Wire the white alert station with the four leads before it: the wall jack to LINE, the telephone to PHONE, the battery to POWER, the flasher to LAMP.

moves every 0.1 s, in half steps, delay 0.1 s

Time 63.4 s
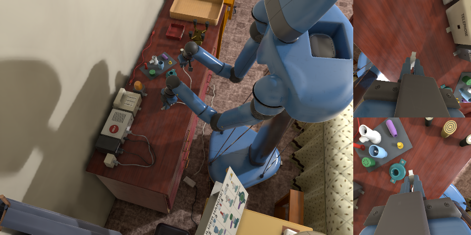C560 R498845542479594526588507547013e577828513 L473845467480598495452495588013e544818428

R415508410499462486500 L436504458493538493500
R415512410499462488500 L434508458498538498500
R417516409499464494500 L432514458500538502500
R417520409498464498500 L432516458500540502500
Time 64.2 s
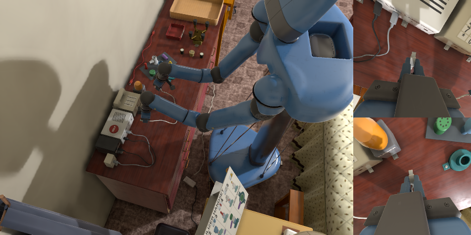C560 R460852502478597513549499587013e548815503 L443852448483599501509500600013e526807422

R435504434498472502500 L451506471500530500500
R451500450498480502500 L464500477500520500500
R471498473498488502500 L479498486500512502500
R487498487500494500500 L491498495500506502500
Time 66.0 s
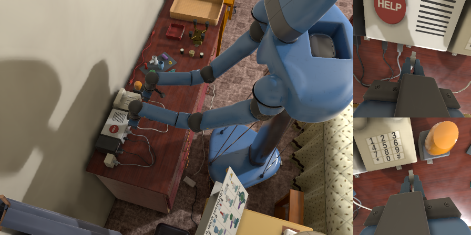C560 R446852488475597508531499595013e538808498 L432853442483598505530500595013e519802419

R495500488 L501500514
R490508475498498500500 L505506528
R485514465 L508514539
R484520463 L508520541500502498500
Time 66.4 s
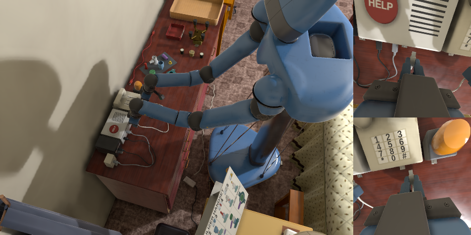C560 R444854484475597508530500595013e536805496 L433855448483598505530500595013e519801422

R485522467 L505522536
R488516481 L502516524
R491508491 L499506514
R492502497 L495502507
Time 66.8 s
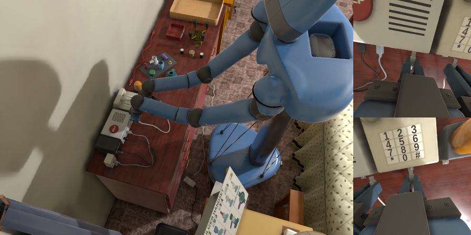C560 R441858479475597508530500595013e533802494 L433858454484599505531500595013e519799425

R492498501 L492500503
R492500505 L492498501
R488500505 L488498503
R480498506500500502500 L480500506502500502500
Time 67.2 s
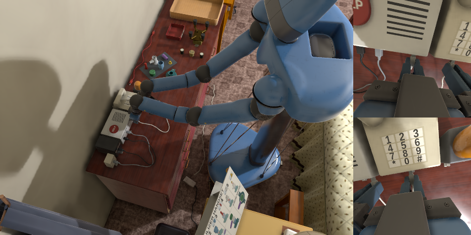C560 R439858479475597507530500595013e531800494 L431859454484599505531500595013e516796426

R475498508 L475500508502500504500
R471498509500500504500 L471500509501500506500
R467498511501500508500 L467500509
L469500509503500506500
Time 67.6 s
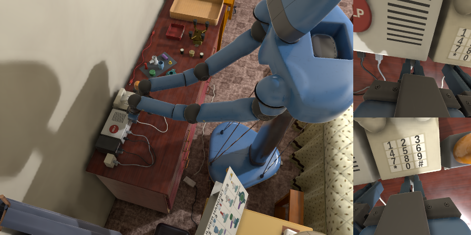C560 R436858480475597507529500596013e528795493 L429859455484599505531500595013e512790427

R471498509
L474500506
hold
hold
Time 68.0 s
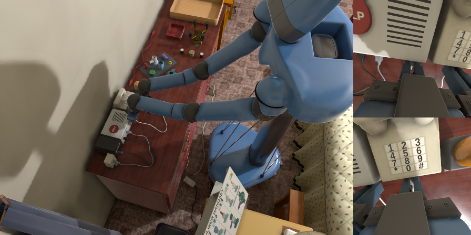C560 R436858480475597507529500596013e527795494 L429859455484599506530500595013e512790427

R488498503 L486500503
R498500500503502508513 L496500500503500508513
R498498502503502506500 L498500500
R498498502
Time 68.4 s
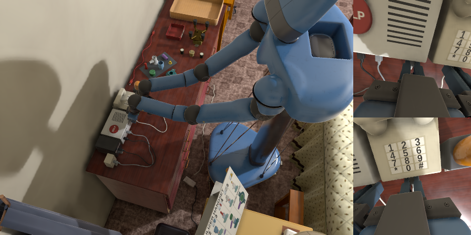C560 R436858480474596508530500595013e529798494 L429859455482598506530500595013e515795426

hold
hold
hold
L502500500
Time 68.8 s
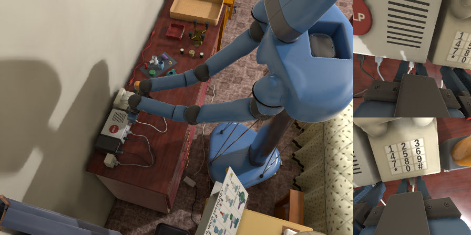C560 R436858480472596508530500595026e530798494 L428859455481598507530500595026e515795426

hold
hold
hold
R502492500 L502490500
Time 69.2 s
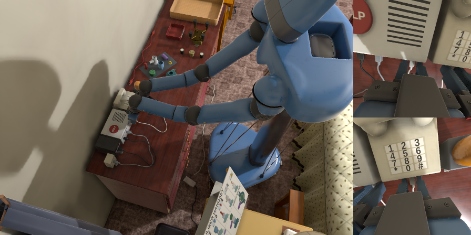C560 R436858480472596509530500595026e530798494 L429859455481598507530499595026e516796426

R506482499 L504480500
R514460497498504500500 L508462497500492498500
R518438498498512500532 L512444497502480498540
R518424520496526498500 L512440497504464498540
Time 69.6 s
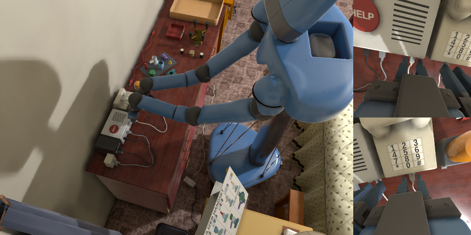C560 R438850480472596509534501594026e532801494 L430851455481598506523499597026e517797425

R514422547494540499500 L510444495506450497540
R507432572494546499500 L503444494508444497537
R500444588494546499500 L497446494510442497500
R497450595494546501500 L493446495510442497500
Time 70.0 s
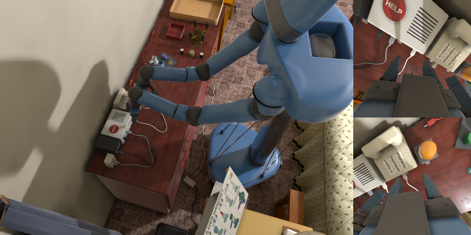C560 R440834494476596512563505578058e530800499 L431838453481598504482492598070e516797426

R497450595494546501500 L493446493508444499500
R499450593494546501500 L493444491508444501500
R499450593494546503500 L495444490508442501500
R499450593494546503500 L493444493508442503500
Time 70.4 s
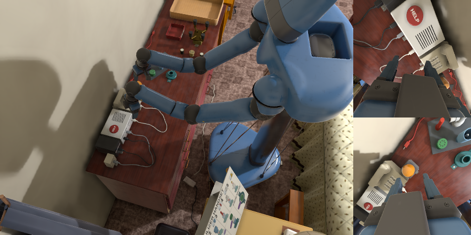C560 R440824515480597515586510550058e526796508 L429826451479598502442486580070e514793426

R499448593496544502500 L493444493508442503500
R499450593496544502500 L493446493506444503500
R497450593496544504500 L493446491507444505500
R497452591496544504500 L493446491507444507500
